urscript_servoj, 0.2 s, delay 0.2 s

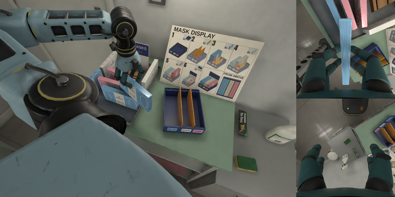R joints 132 41 -109 99 -58 95 144, 440 -165 406, 0 0 -100, 0 100 0, 112, tips 19 -66 131, 19 66 131, -19 66 131, -19 -66 131. L joints 72 113 -74 137 -86 85 29, 283 401 221, -1 0 -100, 100 8 -1, 17, tips 19 16 131, 19 -16 131, -19 -16 131, -19 17 131. Torso joints 770. Base. Head 51 54. Camera 98 58 640, 36 45 -81, 78 -62 0
servoj([2.3096, 0.7162, -1.9015, 1.7272, -1.0120, 1.6656, 2.5162]) # right
rq_move(0) # right
set_thumb([0.019, -0.066, 0.131]) # right
set_index([0.019, 0.066, 0.131]) # right
set_middle([-0.019, 0.066, 0.131]) # right
set_ring([-0.019, -0.066, 0.131]) # right
servoj([1.2616, 1.9670, -1.2999, 2.3834, -1.5023, 1.4831, 0.5072]) # left
rq_move(217) # left
set_thumb([0.019, 0.016, 0.131]) # left
set_index([0.019, -0.016, 0.131]) # left
set_middle([-0.019, -0.016, 0.131]) # left
set_ring([-0.019, 0.017, 0.131]) # left
set_torso([0.770])
set_base([0.000, 0.000, 0.0000])
set_head([0.8977, 0.9505])

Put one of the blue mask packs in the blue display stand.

servoj([1.2283, 1.6394, -1.2522, 2.2725, -1.5661, 1.5465, 0.3522]) # left
rq_move(251) # left
set_thumb([0.019, 0.006, 0.127]) # left
set_index([0.019, 0.001, 0.124]) # left
set_middle([-0.019, 0.000, 0.124]) # left
set_ring([-0.019, 0.002, 0.125]) # left
